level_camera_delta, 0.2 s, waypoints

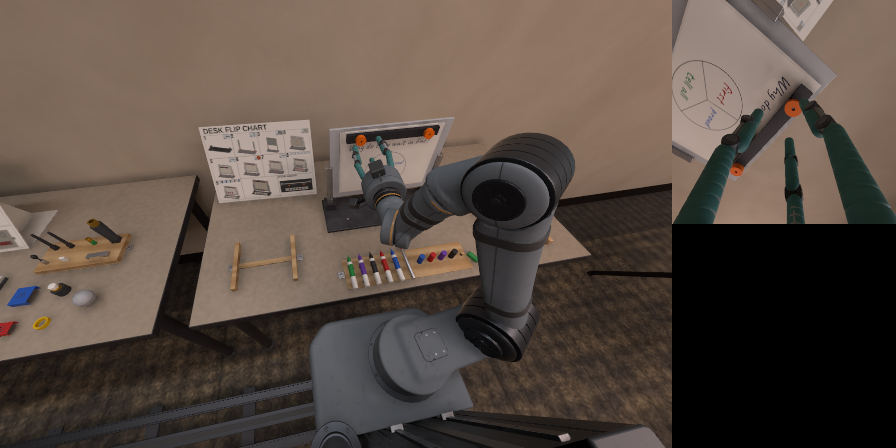R 97 407 582, -11 5 99, -98 -16 -11, 66. Base. Camera 734, 0 79 61, 100 0 0

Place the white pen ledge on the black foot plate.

R522512506490512506511 B500500500
